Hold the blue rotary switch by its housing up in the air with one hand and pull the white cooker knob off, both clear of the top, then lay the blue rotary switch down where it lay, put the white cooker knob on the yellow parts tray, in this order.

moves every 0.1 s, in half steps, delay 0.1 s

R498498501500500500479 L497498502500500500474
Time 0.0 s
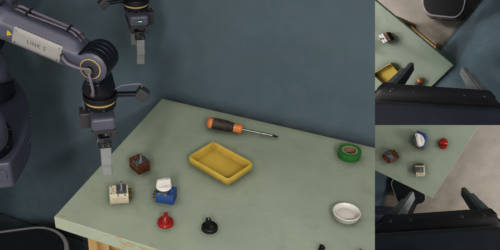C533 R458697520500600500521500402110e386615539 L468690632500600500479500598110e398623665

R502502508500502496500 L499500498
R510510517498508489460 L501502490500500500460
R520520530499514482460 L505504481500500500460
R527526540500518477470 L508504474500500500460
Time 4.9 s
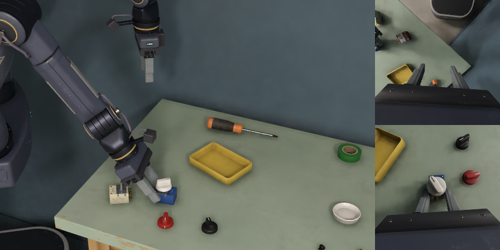C533 R487740540556582489480500402034e413625540 L476695610500600500479500598058e409634649

hold
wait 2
R498488501500498500500 L496500498495496503500
R498478504498496501500 L495502491491494508500
R497468506497490502500 L495502487486490512500
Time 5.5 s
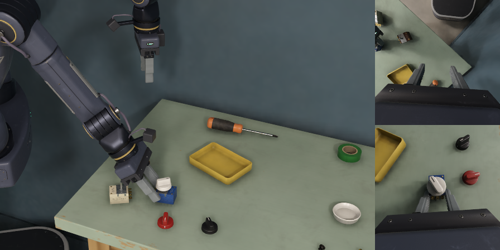C533 R487739540556582489481500402034e413624540 L476695609498600498477501597058e409634649

R494462510495484503500 L493502483484488516500
R493460516494480501500 L494504485484488516500
R492462526496480500500 L494504485487488514500
R487464530494478501500 L495504482487488514500
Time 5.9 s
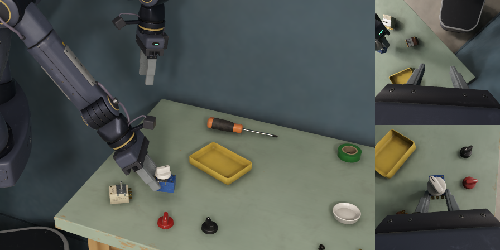C533 R486732543556582493492497400034e409619550 L475696606488598487469508595058e413638650

R483464539492472502500 L494504481486488515500
R479466549489468502500 L494504481482486517500
R476470558490466503500 L492504477480486518500
R475476561492466502500 L494504478480484518500
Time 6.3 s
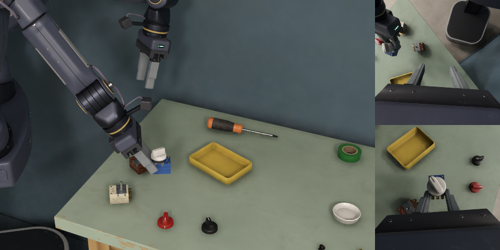C533 R483725551556583500513491401034e404615563 L475697601479595475459514590058e416643651

R474480563490464503500 L493506476481484520500
R473480562490464503500 L493504476481484520500
R474480563490464503500 L492506477479486519500
R473482562492466502500 L493504479480486518500
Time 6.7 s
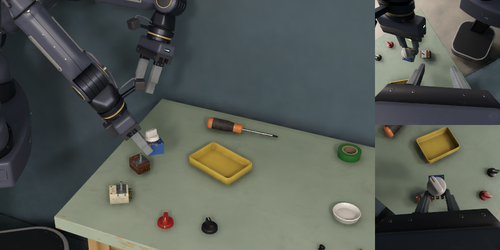C533 R478721562553584507535486407034e397612569 L474698597470588462448518584058e420648653

R473482562492466502500 L491506480481484520500
R473482562490464503500 L491506480481484520500
R476484555490466503500 L490504483480486518500
R479486544492470502500 L492502486483488514500
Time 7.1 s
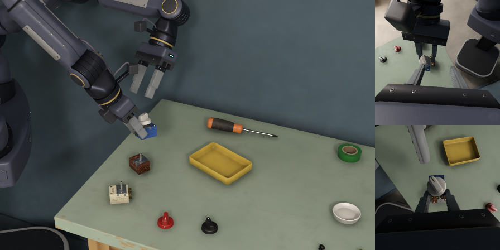C533 R473718576548586515559481422034e391611574 L472700592463576446436521574058e423651656

R484488532494476501500 L492502491486490512500
R489490525496482500500 L494502494492492509500
R492494514 L496500498
L497498499498498501500
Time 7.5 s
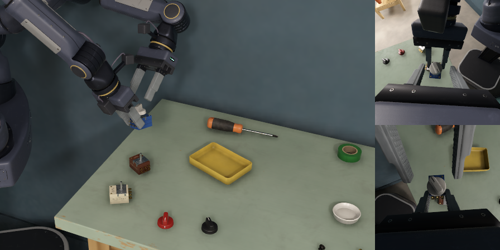C533 R470716583544588519571478433034e387610576 L472700590461568438429522567058e424652660

hold
R498498501
L497500499
L494512494
L491522489
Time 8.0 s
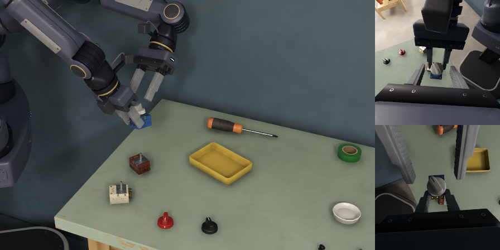C533 R470716583544588519571479433034e387610576 L472700589461567437429522567058e424652660

L490530483498500501500
L490532483
L492526486
L495516491
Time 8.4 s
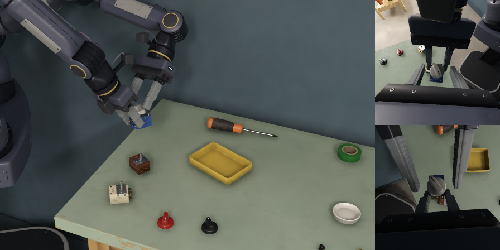C533 R470716583544588519571479433034e387610576 L470706586461567437429522567058e425653659

L495506496
hold
hold
L498498501500500500460
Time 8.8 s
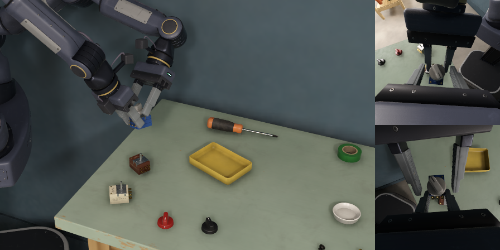C533 R470716583544588519571479433034e387610576 L470708585461567437429522567058e425654659

L498498501500500500460
L498498501500500500460
hold
L497498502500500500460
L498498501500500500490
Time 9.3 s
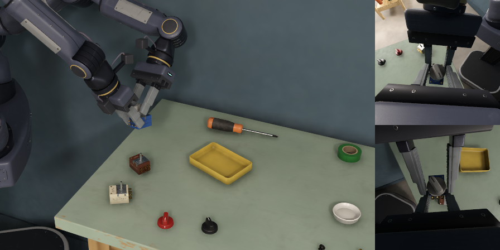C533 R470716583544588519571478433034e387610576 L470708585461567437429522567037e425654659

L498498501500500500490
L498498501500500500490
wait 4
L498490504
L497478506
L496466509
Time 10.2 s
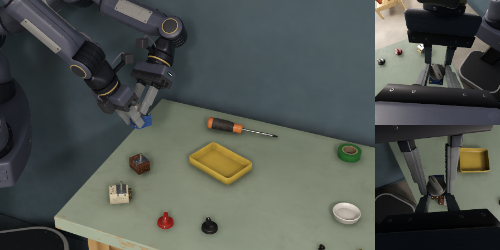C533 R470715583545587519571479433034e387610576 L470708585461567437429521567036e425654659

L494456510
L495446515
L495454515
L496472509
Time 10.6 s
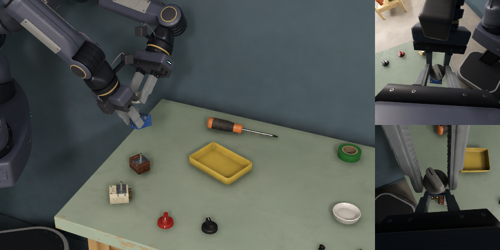C533 R470716583544588519571479433034e387610576 L469700587461567437429522567036e423651660

hold
L498498501
hold
R498498501
R502502492502508499500 L501500497500498500500
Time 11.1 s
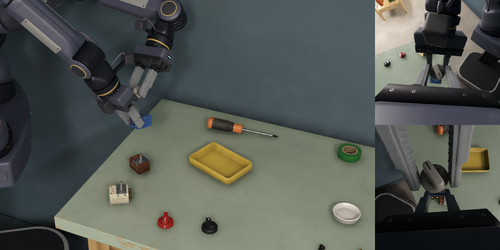C533 R470716583544588519571479433034e387610576 L469697588461567437429522567036e423650660

R509506479505516497500 L506500494500494500500
R512510465508524498500 L511502491498490501500
R515512454510532497500 L515504489498486501500
R519514448510536497500e529506479 L516504488499484503500
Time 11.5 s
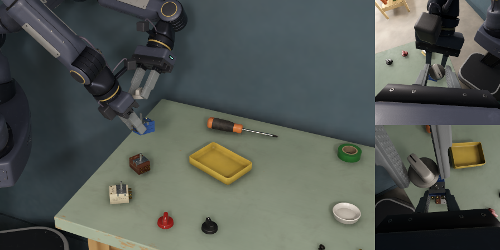C533 R472718577548586516561481423034e389610575 L471698586463566434426522563036e423650660

R523518443510536497500e533508474 L518504487499480503500
R525518439510536497500e537510472 L521504484498480504500
R524518438510538497500e537512472 L522506485498480504500
R522518439510538497500 L523504487499480503500
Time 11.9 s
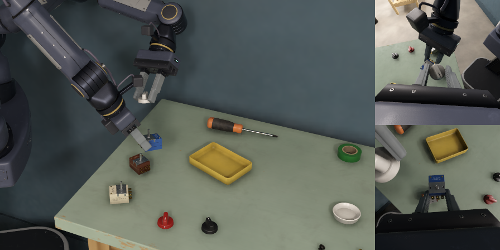C533 R478722565553584509539486409034e396612570 L476699583471565430417520553036e423651660

R521520440510536497500 L520504486499478503500
R521520440509536495500 L522502485498478501500
R522522441509536495500 L522504485498480501500
R519524448508534498500 L518504487499482503500
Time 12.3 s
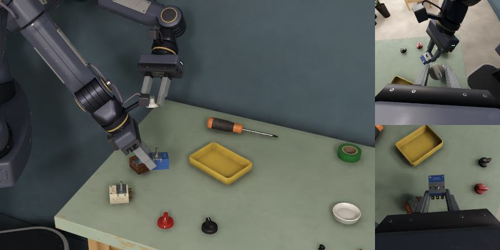C533 R482726553556583500513492401034e403614562 L481700580481564425410519539036e423650660

R515526457508530498500e527522438 L516504488499484503500
R512528465506526499500e520526415 L516502491498484501500
R510532465507526496500e520532410 L517502490498482501500
R507536475507524496500e526534432 L519502489498480504500
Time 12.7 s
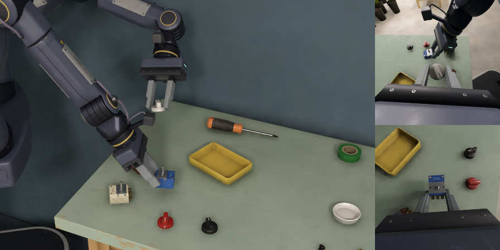C533 R486733544556582493492497400034e408619550 L485701577489563423406518528036e423651659

R505532488505518497500e524530457 L517504490498482504500
R501524497503512498500 L515504494499484503500
R498516501 L510500497500488500500
R497508502 L505498497500492500500
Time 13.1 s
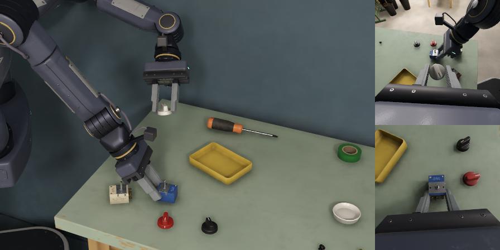C533 R487739541557582489480500402034e412625539 L489703575497562422403515516036e423650658

hold
hold
hold
R496500500501500502526 L507504500498492501500
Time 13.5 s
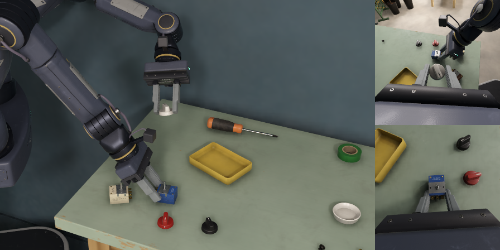C533 R487740541557581489480500402034e413625538 L489703575499562422402515514036e423650658

R495502499 L521508500499484503500
L534512499499476505500
L543514498499472505500
L549516497498468504500
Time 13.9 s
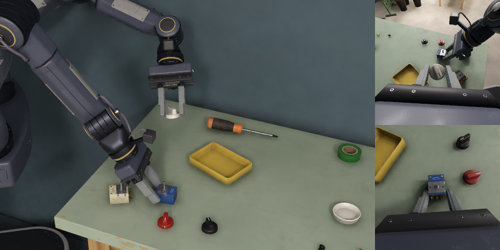C533 R487740540556582489480501402048e413625538 L495705574506562422401512501036e423651657

R497496502 L554516497498466504500
R495486503 L558520497498466504500
R490476503 L559520498498466504500
R484462504 L557522499498466504500
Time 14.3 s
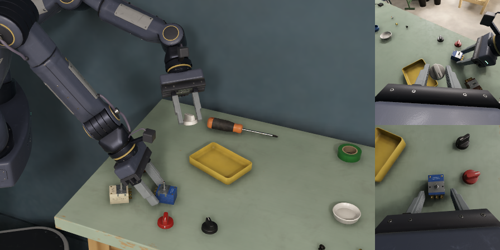C533 R486739541556582489480501402060e412625538 L507709573523561424403509478036e424655653

R480450505498500501500 L555524499498466504500
R475440505 L547526498498468504500
R474434508499500498500 L544528500498468504500
R471426505 L539532500498468504500
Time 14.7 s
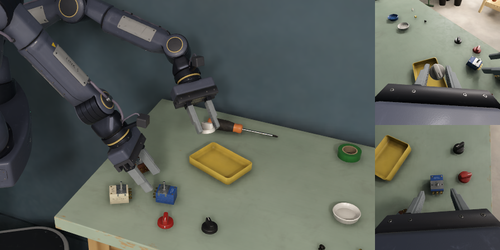C533 R482728541556582489480500402060e404618544 L518715573537561430410505456036e426661647

R466422508 L532540500500468504500
R464420509 L527546503500468504500
R467428510 L515540503498470504500
R474442508 L507532505498474504500
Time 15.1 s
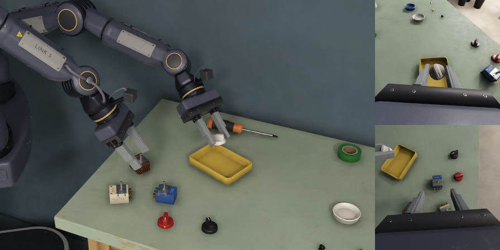C533 R476713542557582489480500402060e386614541 L525723573550562439422502438036e426667641

R480454505 L500524504499480503500
R486470503 L498514504500488500500
L498506504
hold
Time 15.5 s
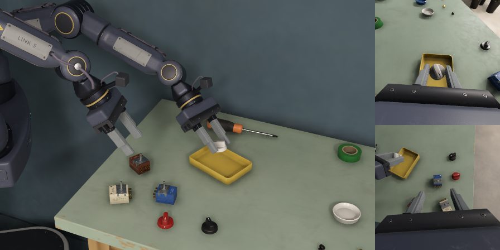C533 R473705543557582489480500402060e375613539 L525728573556562445430500428036e425667637

hold
L498500501
L497516499
L497534499
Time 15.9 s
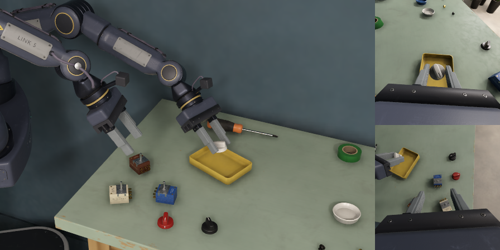C533 R473705543556582489480500402060e375613539 L526728573556562445430500428036e425667637

L499544498
L499542498
L497534499
L498518501
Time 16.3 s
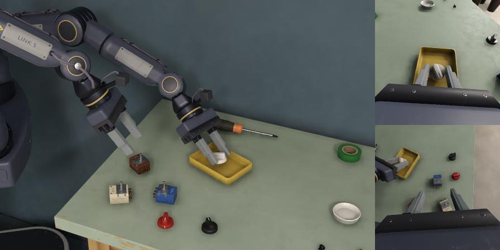C533 R473705543556582489480500402060e375613539 L526737573556562445430500428036e427672637

L498506501501500502500
L498500501
hold
hold
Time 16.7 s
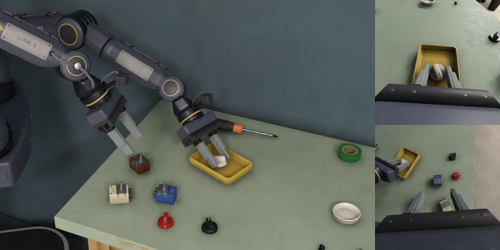C533 R473705543556582489480500402060e375613539 L526739573556563446430500428036e427674636

L497500502499498498510
hold
hold
hold
hold
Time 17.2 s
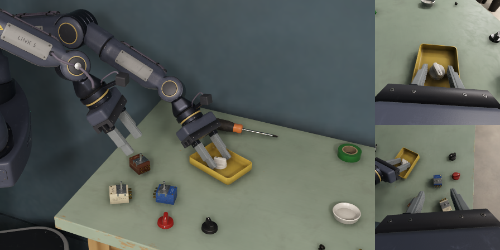C533 R473705543556582489480500402060e375613539 L526739573556562446431500428046e427674636

L498494501
L498484501
L497470502
L492450507
L488436511
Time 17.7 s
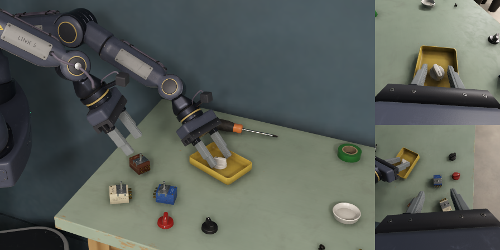C533 R473705543556582489480500402060e375613539 L526737573556562446431500428046e426672636

L479418519
L469410527
L464410534
L464426534
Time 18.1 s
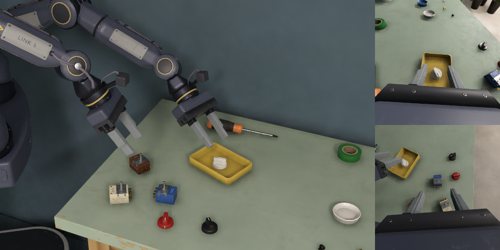C533 R473705543556582489480500402060e375613539 L522722576557562446431500428046e422658640

L470442529
L475458521
L485476513
hold
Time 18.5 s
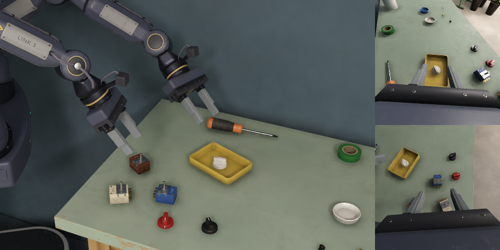C533 R473705543556582489480500402060e375613539 L516709582557562446431500428046e417645645

hold
hold
hold
hold
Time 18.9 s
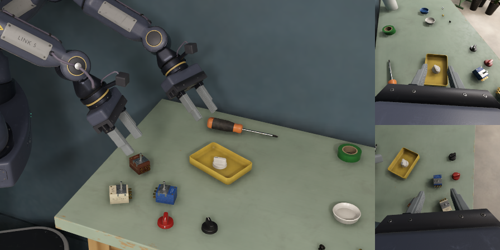C533 R473705543556582489480500402060e375613539 L516708582556562446431500428046e416644645

hold
hold
hold
hold
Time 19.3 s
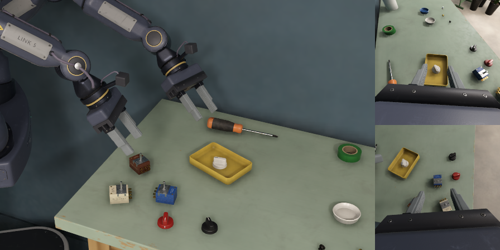C533 R473705543556582489480500402060e375613539 L516708582556562446431500428046e416644645

hold
hold
hold
hold
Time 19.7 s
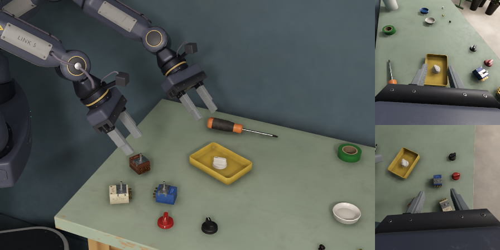C533 R473705543556582489480500402060e375613539 L516708582556562446431500428046e416644645

done
